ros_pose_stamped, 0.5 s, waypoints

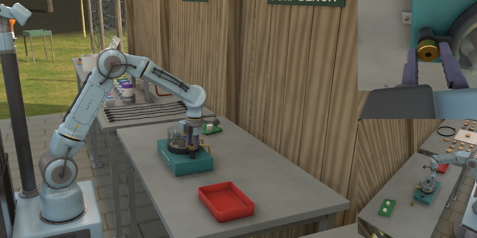R 564 -7 116, 0 1 -100, -30 95 1, 29. Base. Camera 91 -1230 671, 30 90 -32, 95 -32 -1
pose: {position: {x: 0.5640, y: -0.0069, z: 0.1156}, orientation: {x: 0.151, y: -0.989, z: -0.003, w: 0.001}}
gripper: {position: 0.0289}
base: {forward: 0.0000, left: 0.0000, turn_left: 0.000}

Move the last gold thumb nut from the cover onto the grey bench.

pose: {position: {x: 0.5699, y: -0.0037, z: 0.1156}, orientation: {x: 0.386, y: -0.923, z: -0.003, w: 0.000}}
gripper: {position: 0.0207}
